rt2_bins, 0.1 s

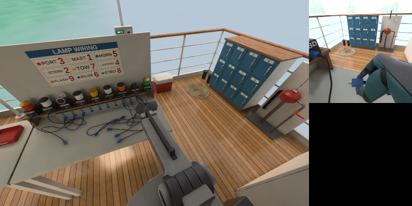R 671 -146 109, 62 -7 -78, -10 -99 0, 0, tips 9 37 121, 17 61 122, 7 32 69, -8 29 63, -17 31 56. Base. Camera 27 135 836, 64 -31 -71, -44 -90 0

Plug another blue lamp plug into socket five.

0 128 128 128 128 128 128 255 128 128 128 128 128 128 128 128 128 128 128 128 128 128 128 128 129 128
